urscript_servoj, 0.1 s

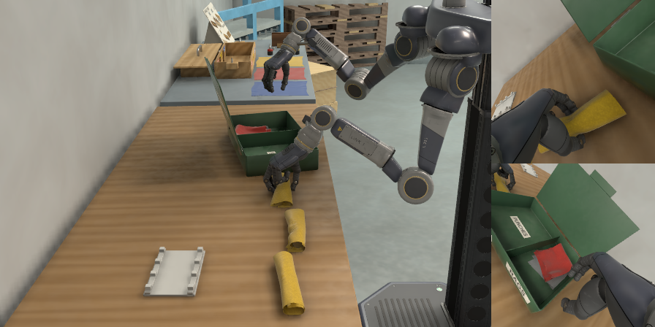R joints 52 56 -26 79 61 -101 -41, 531 -376 1003, 5 4 -100, 79 61 7, 39, tips 15 20 124, 23 74 125, 6 74 125, -10 40 66, -21 39 59. L joints 27 22 -40 103 0 -86 23, 515 176 857, 0 0 -100, -99 -13 0, 38, tips 15 -20 124, 24 -73 126, 6 -73 126, -10 -40 66, -21 -39 59. Torso joints 564. Base. Camera 521 1647 1542, 6 -92 -38, -100 -5 -4
servoj([0.9022, 0.9824, -0.4553, 1.3729, 1.0693, -1.7554, -0.7229]) # right
rq_move(150) # right
set_thumb([0.015, 0.020, 0.124]) # right
set_index([0.023, 0.074, 0.125]) # right
set_middle([0.006, 0.074, 0.125]) # right
set_ring([-0.010, 0.040, 0.066]) # right
set_little([-0.021, 0.039, 0.059]) # right
servoj([0.4640, 0.3875, -0.6993, 1.7999, 0.0046, -1.4984, 0.4096]) # left
rq_move(154) # left
set_thumb([0.015, -0.020, 0.124]) # left
set_index([0.024, -0.073, 0.126]) # left
set_middle([0.006, -0.073, 0.126]) # left
set_ring([-0.010, -0.040, 0.066]) # left
set_little([-0.021, -0.039, 0.059]) # left
set_torso([0.564])
set_base([0.000, 0.000, 0.0000])

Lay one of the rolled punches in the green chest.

servoj([0.9013, 0.9814, -0.4555, 1.3754, 1.0689, -1.7555, -0.7207]) # right
servoj([0.4643, 0.3868, -0.6995, 1.8007, 0.0044, -1.4991, 0.4094]) # left
rq_move(178) # left
set_thumb([0.015, -0.023, 0.124]) # left
set_index([0.024, -0.067, 0.126]) # left
set_middle([0.006, -0.067, 0.126]) # left
set_ring([-0.010, -0.041, 0.065]) # left
set_little([-0.021, -0.038, 0.058]) # left
set_base([0.000, 0.000, 0.0001])
